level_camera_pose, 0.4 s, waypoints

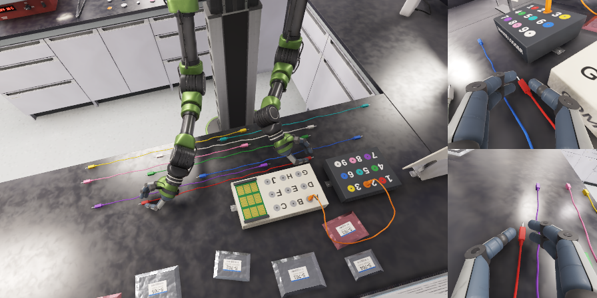R -351 889 313, -82 53 -21, -38 -23 90, 20, tips 0 -19 145, 12 18 147, -12 18 146. L 283 887 489, 84 52 -17, -33 23 -91, 20, tips 0 19 145, 12 -18 146, -12 -18 146. Base. Camera 920, -5 86 51, 100 6 0
R412722328418553479462477590020t500500500i500500500m500500500 L571722372584552483467523409020t500500500i500500500m500500500 B500500500

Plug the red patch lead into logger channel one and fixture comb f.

R412726328418553479462477590020t500501500i500500499 L571726372584552483467524409020
